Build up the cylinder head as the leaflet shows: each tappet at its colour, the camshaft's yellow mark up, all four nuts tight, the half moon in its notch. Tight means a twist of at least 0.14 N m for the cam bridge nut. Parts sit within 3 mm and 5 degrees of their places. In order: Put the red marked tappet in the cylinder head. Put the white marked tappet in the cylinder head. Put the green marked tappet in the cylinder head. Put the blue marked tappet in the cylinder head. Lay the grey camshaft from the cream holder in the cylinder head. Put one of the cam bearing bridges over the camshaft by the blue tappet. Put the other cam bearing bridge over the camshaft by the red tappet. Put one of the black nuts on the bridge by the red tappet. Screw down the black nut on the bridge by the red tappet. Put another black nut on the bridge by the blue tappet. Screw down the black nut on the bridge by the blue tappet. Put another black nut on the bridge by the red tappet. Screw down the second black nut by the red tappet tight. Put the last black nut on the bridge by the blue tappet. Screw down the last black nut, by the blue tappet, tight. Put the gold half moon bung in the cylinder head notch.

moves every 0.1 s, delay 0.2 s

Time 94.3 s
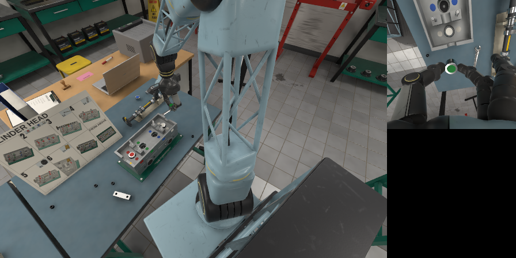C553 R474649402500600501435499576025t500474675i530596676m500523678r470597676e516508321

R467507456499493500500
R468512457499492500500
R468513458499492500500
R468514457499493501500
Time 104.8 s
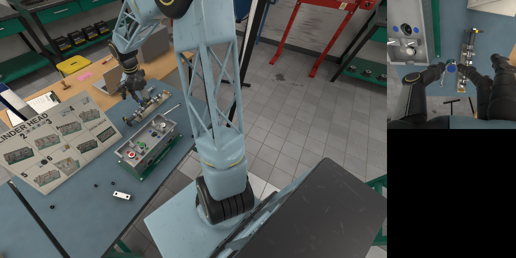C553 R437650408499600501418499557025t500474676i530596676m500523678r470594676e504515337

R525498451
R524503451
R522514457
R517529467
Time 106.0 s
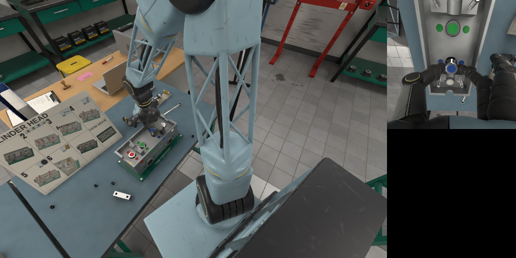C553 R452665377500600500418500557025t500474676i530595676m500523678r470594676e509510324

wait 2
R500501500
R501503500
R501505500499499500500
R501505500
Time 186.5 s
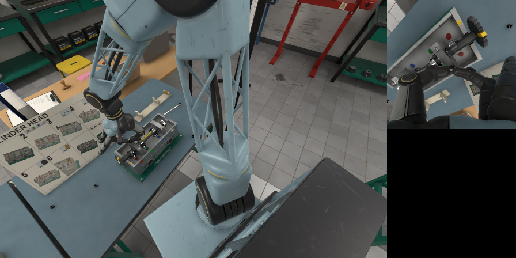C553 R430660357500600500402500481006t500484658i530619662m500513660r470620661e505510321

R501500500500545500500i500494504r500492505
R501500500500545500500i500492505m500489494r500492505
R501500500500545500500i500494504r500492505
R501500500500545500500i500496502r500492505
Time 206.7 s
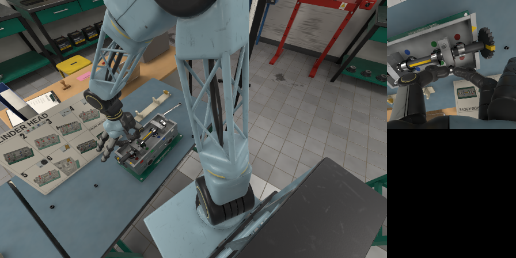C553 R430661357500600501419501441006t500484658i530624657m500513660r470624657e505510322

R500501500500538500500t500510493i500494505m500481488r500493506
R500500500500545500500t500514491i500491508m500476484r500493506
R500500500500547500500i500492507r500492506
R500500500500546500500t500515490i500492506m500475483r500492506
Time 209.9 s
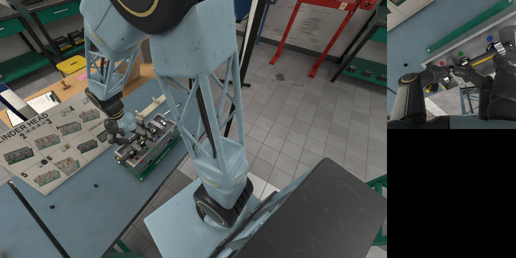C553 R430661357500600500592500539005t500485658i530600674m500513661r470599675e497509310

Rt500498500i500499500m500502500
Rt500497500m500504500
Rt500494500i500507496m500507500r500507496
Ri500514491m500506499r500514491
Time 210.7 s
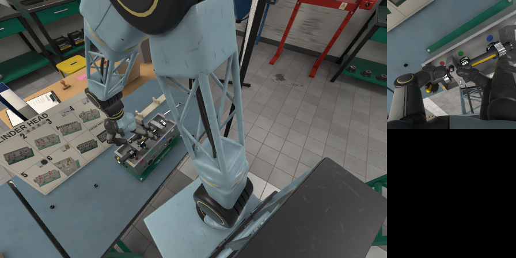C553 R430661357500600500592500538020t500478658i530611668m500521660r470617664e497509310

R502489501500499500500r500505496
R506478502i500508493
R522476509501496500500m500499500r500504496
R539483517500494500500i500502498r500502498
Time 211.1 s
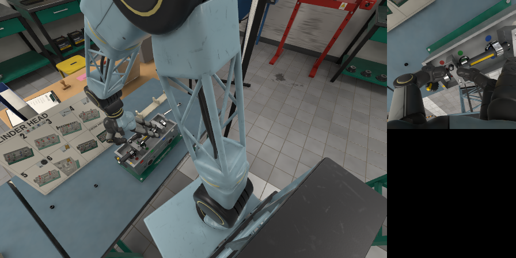C553 R431658357500600500592500539021t500477657i530623659m500521660r470622659e498508309

R549493522500493500500i500503497
R552499522500493499500r500503497
R552505522500493499500
R551509523500493499500
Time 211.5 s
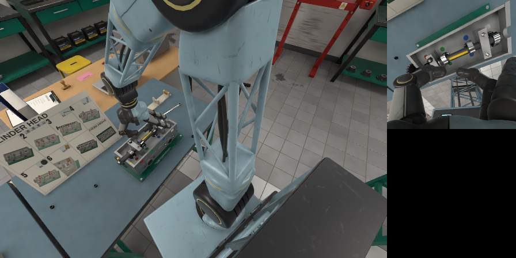C553 R449652365500600500588500548020t500477657i530622659m500520660r470623659e510505303

R550514523501493499500
R549518521501493499500
R548524520501492499500
R546529520500492499500
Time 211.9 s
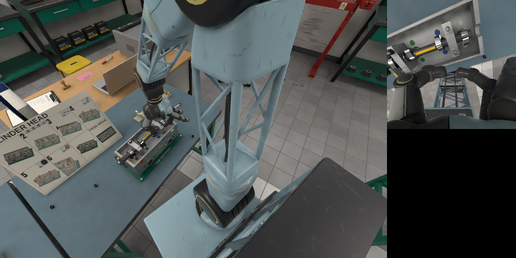C553 R471657375500600500582500557020t500477657i530622659m500520660r470623659e513505305

R544531520500493499500
R543532519501493499500
R543533518501493500500
R540534518501494500500
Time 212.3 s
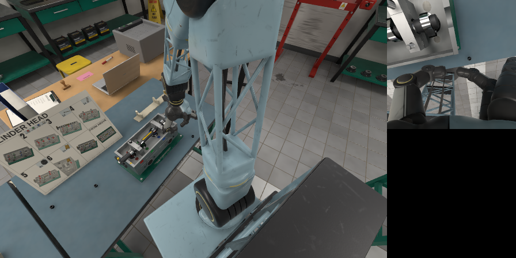C553 R490670382500600500575500566020t500477657i530622659m500520660r470623659e511507316

R531533514501495499500
R519529509501496499500
R508517504
R503506501
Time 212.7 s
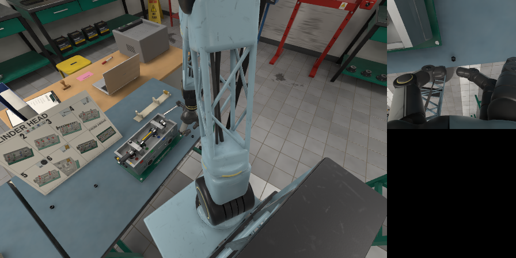C553 R503684388500600499570501572020t500477657i530622659m500520660r470623659e510512332

hold
hold
hold
hold
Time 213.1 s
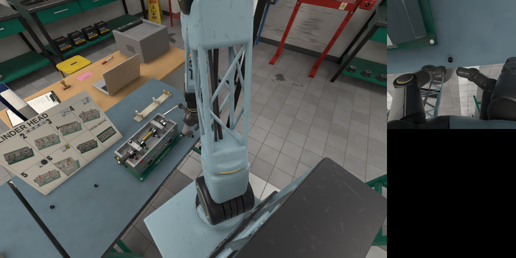C553 R503685388500600500570500572020t500477657i530622659m500520660r470623659e510513334

R499508501
R498516502
R498521502
R498521501
R499517500
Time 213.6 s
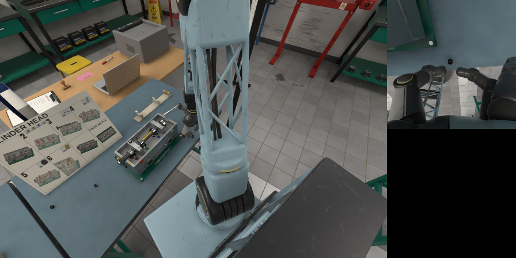C553 R503689389500600500570500572020t500477657i530622659m500520660r470623659e508516340

R500512500
R501506499
hold
R500500500
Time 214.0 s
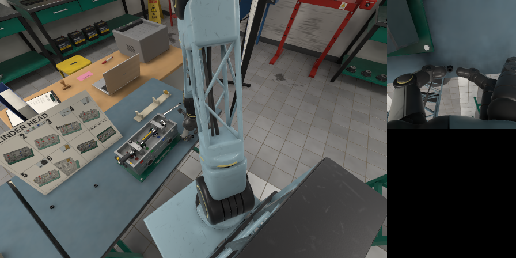C553 R503696389500600500570500572020t500477657i530622659m500520660r470623659e507519346

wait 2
Rt500503500i500502498m500497500r500502498
R500499500t500505500m500495500
Rm500495500
Rt500504500i500503497m500495500
Rt500503500m500495500
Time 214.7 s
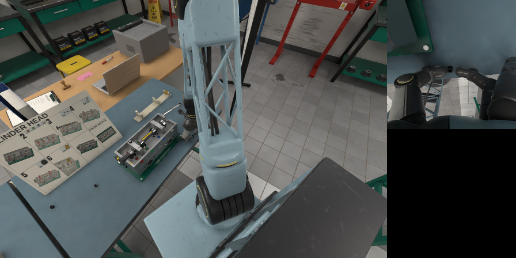C553 R503696389500600500570500572014t500480657i530621660m500517660r470622660e507519345

Rt500503500m500495500
Rt500504500m500495500
Rt500500499m500498498
Rt500502498i500501499m500495496r500499500
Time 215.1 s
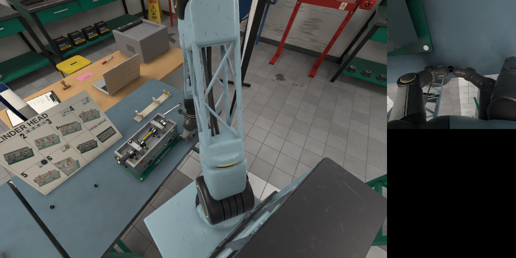C553 R503696389500600500570500572006t500483658i530621661m500512661r470622660e507519345

Ri500498502r500497503
R500494500500499500500t500503498i500496503m500495498r500496503
R500481500500498500500t500504498i500495504m500494498r500496503
R498469499500494500500i500494504r500494504
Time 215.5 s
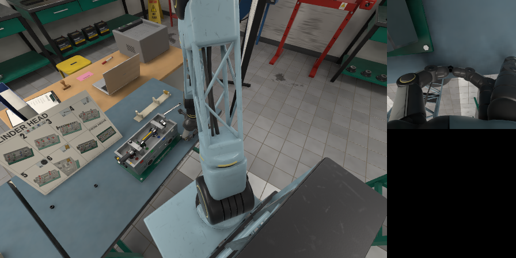C553 R503695389500600500569500572006t500483658i530618663m500512659r470617663e507518344

R496462498500488500500t500505498i500492505m500493497r500492506
R491460498500483500500i500493505r500492505
R486461497500481500500i500492505r500492505
R479465496500480500500i500492505r500496503
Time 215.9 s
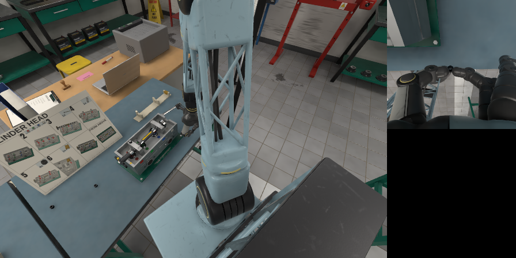C553 R501680388500600501557499582006t500483658i530609669m500512660r470609669e511511329

R473469495500480500500i500496502r500495503
R469473493499480500500i500496502r500497501
R466477492499481500500r500501499
R464479493499481500500i500496502r500499500
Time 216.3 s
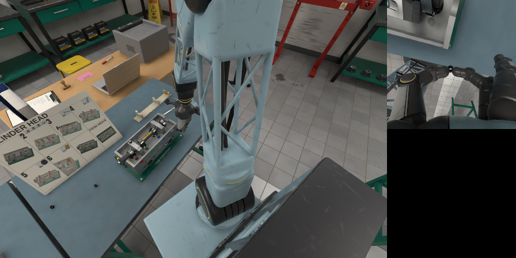C553 R490667386500600501532499595006t500483658i530602673m500512660r470602673e514507316

R464480492500481500500r500496502
R463480492500481500500
R463480492500481500500i500497501r500496502
R466485493499484500500
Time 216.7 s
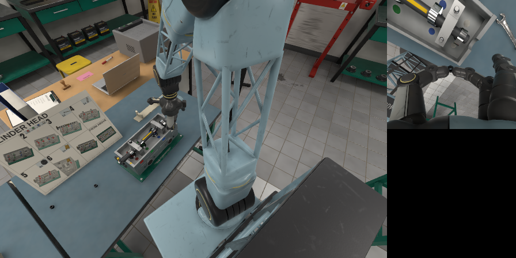C553 R477659383500600501508499600006t500483658i530599675m500512660r470601674e513506311

R472492494499490501500i500498501r500497501
R481498496499495501500i500498501r500497501
R491500499
hold
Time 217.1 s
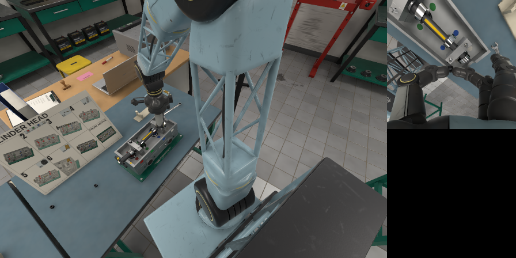C553 R464654381500600501488499599006t500483658i530596676m500512660r470597676e512506309

R500500500
hold
hold
hold
hold
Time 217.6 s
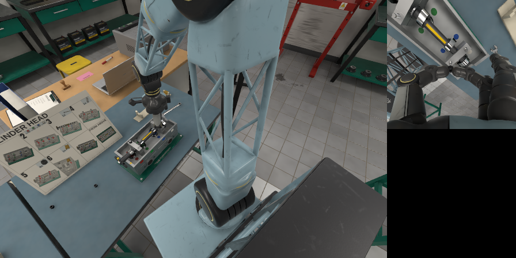C553 R462654381500600500488500599006t500483658i530595676m500512660r470595676e511506309

R500501500
R500503500
R500505500500500499500
R500506500
R500506500
R500505500
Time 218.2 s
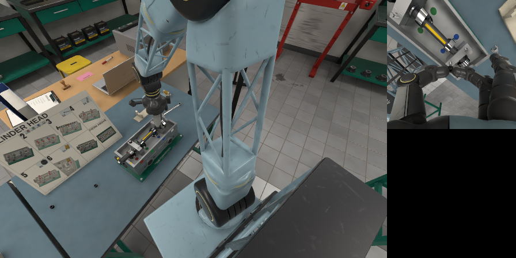C553 R462655381501600500488500599006t500483658i530595676m500512660r470595676e511506310

R500505500
R500505500
R500505500
R500505500
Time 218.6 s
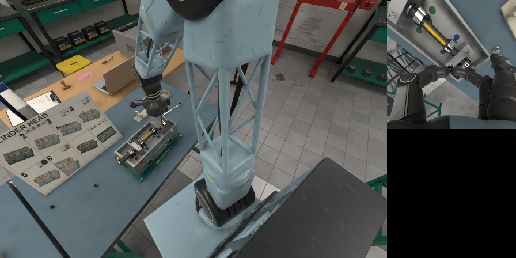C553 R462658381501600500488500599006t500483658i530595676m500512660r470595676e509507312

R500504500
R500502500
R500500500
hold
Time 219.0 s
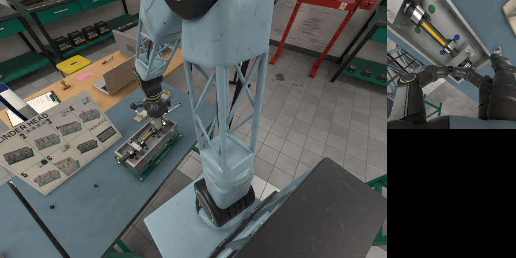C553 R462659380501600500488500599006t500483658i530595676m500512660r470595676e509507313

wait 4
R500500500500517500500t500506496m500492496
R500500500500535500500m500491495r500499500
R500500500500543500500t500507496
R499500500500543500500
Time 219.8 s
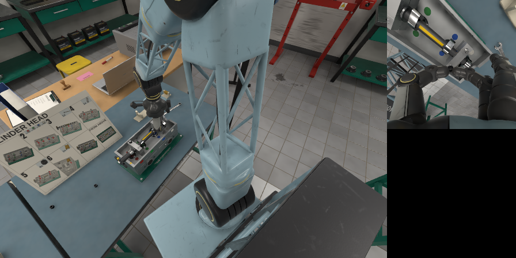C553 R462659380501600500503500600006t500483658i530595676m500512660r470595676e509507313

R499500500500543500500
R499500500500544500500
R499500500500544500500
R498500500500543500500
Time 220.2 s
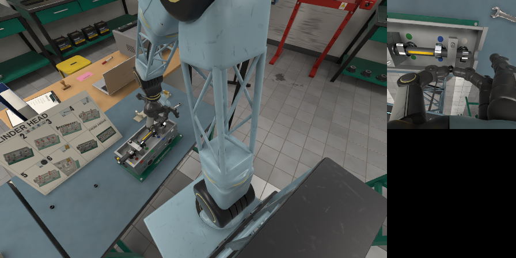C553 R463659381501600500568499574006t500483658i530595676m500512660r470594676e507507312

R498500500500543500500
R498500500500543500500
R498500500500543500500
R498501500500543500500
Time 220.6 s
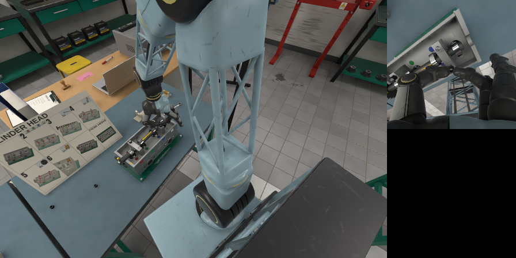C553 R463659380501600500596499527006t500484658i530595676m500513661r470594676e506507312

R498501500500543500500
R498501500500543500500
R498501501500543500500
R498501501500536500500
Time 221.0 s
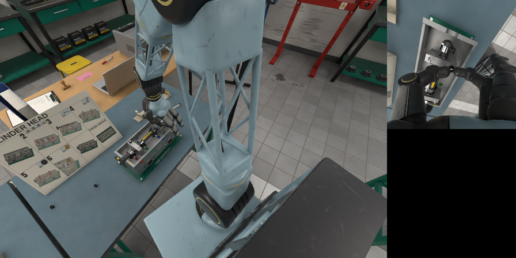C553 R463659380501600500591499459006t500485657i530595676m500514661r470594676e505507311

R498501501500519500500
hold
hold
R500500500500500500500
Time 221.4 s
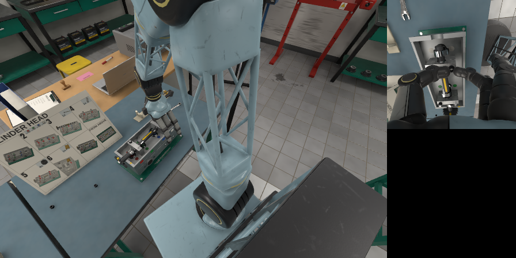C553 R463659380501600500573499432006t500485657i530595676m500514661r470594676e504507311

hold
Rt500504497m500488494
hold
R500500500
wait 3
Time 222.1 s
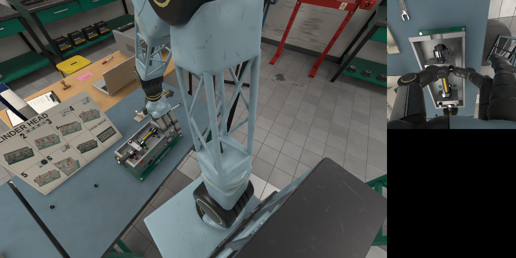C553 R463659380501600500573499431006t500484658i530595676m500513661r470594676e505507310

hold
R498500501500501500500t500502499m500494497
R497501501500498500500t500501500m500499500
R497501501501483500500t500499500m500501500
R498501501501466500500t500498500
R499501501500457500500t500497500m500500499
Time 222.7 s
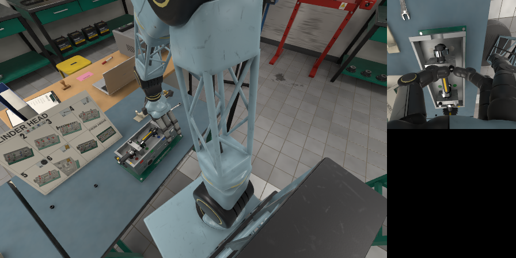C553 R463659380501600500579499438007t500485657i530595676m500515661r470594676e505507310

R500500501500455500500m500500499
R500500501500455500500t500498500m500501500
R500500500500455500500
R500500500500455500500i500504498m500501500r500504498
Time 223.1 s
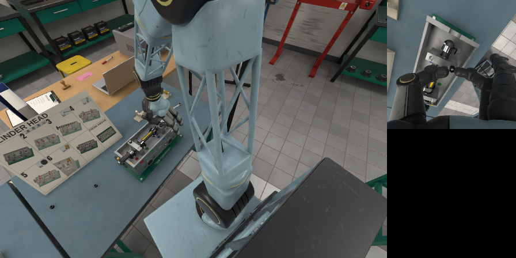C553 R463659380501600500600499497011t500482657i530595676m500516661r470594676e506507311

R500500500500456500500i500516491r500517491
R500500500500456500500i500517491r500520489
R500500500500456500500i500516490r500516490
R500500500499456500500i500513490r500513490
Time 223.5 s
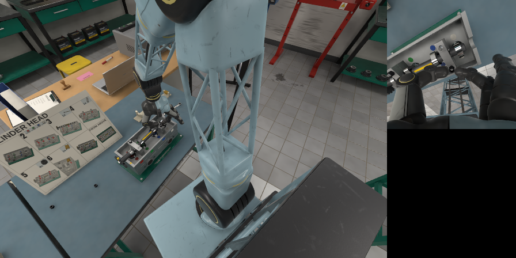C553 R462659380501600501586499551012t500481657i530605672m500517661r470605671e506507312

R501500500499456500500i500510492m500500499r500511492
R500500500500456500500i500509493
R500500500500456500500r500504497
R500500500500456500500
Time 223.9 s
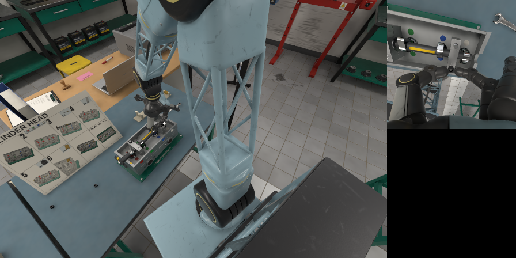C553 R463660380501600500531499595012t500481657i530623659m500517660r470624658e508507312

R500500500500456500500i500501499
R501500500500456500500
R501499500500455500500
R500500500500456500500
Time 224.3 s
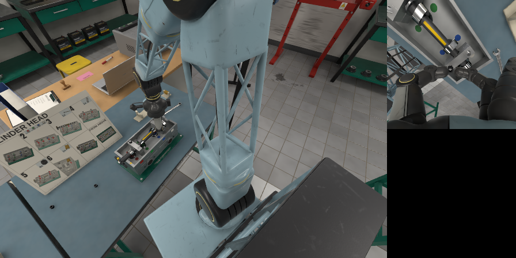C553 R462660380501600501475500597012t500481657i530623658m500517660r470624657e508507313

R500500500500456500500
R500500500499456500500
R500500500499456500500
R500500500500456500500
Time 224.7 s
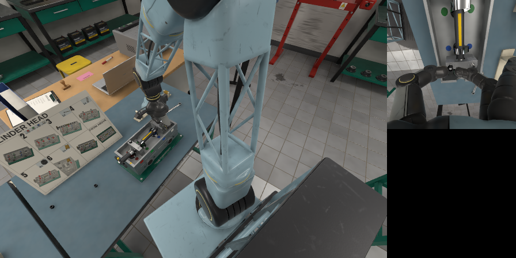C553 R463659380501600501421500562013t500481657i530623658m500517660r470624657e510507314

R500500500500456500500
R500500500500456500500
R500500501500456500500
R501500500500456500500
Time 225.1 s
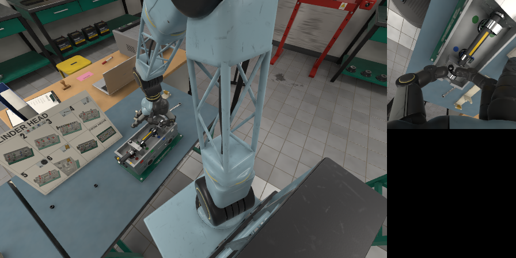C553 R462659380501600500400501502013t500481657i530623658m500517660r470624657e511507315

R500500500500456500500
R500500500500456500500e506500504
R500500500500456500500
R501500500500456500500
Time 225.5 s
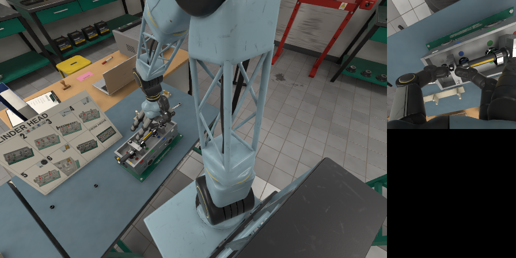C553 R462660380501600500424500435013t500481657i530623658m500517660r470624657e512507316

R500500500500456500500
R500500500500465500500
R500500500500482500500
hold
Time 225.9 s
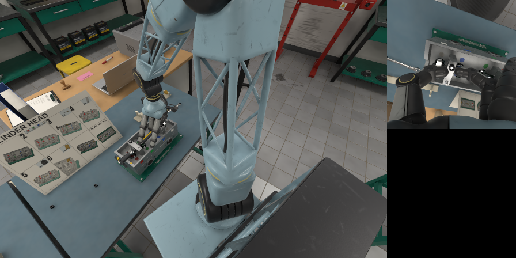C553 R463660380500600500474500404013t500481657i530623658m500517660r470624657e514507317

hold
hold
R501500500500502500500t500503500m500497500
Rt500505500m500495500
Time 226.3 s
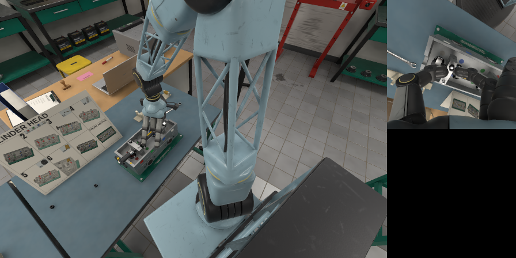C553 R462660380500600500478500402013t500481657i530623658m500517660r470624657e514507317

R501499499500502500500
R501499499500505500500t500504500m500501500
R502500500500519500500t500499500m500498499
R501500500500534500500t500502498i500499500m500494497r500498501
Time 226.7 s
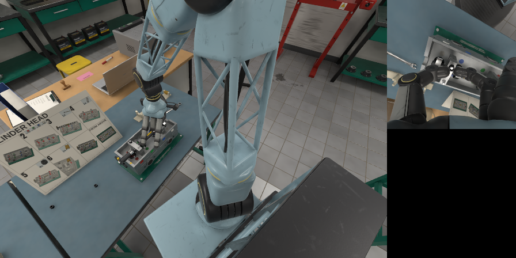C553 R463659380500600500475500403007t500484658i530623658m500515661r470624657e514507317

R500500499500543500500t500503497i500495504m500490495r500494505
R500500500500544500500t500505497i500492506m500489495r500493506
R500500500500544500500i500493505r500492506
R500500500500544500500i500496503r500492506
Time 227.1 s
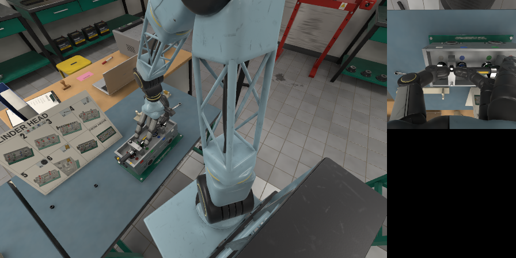C553 R463659380501600500427501432007t500484658i530615665m500515660r470620661e513507316

R500500501500544500500i500499501r500492506
R500500501500544500500r500492505
R500500501500544500500i500500499r500492505
R500500501500544500500r500492505
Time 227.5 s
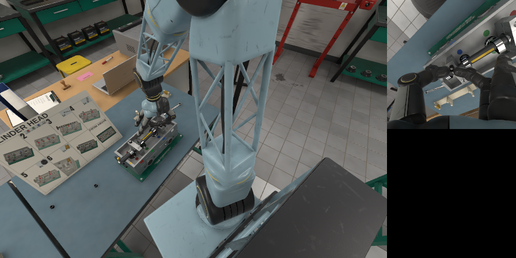C553 R463659380501600500401501490007t500484658i530608670m500514661r470610669e512507315

R500500500500544500500i500499501r500492505
R500500500500544500500i500493504
R500500500500544500500
R500500500500544500500i500497502r500499500
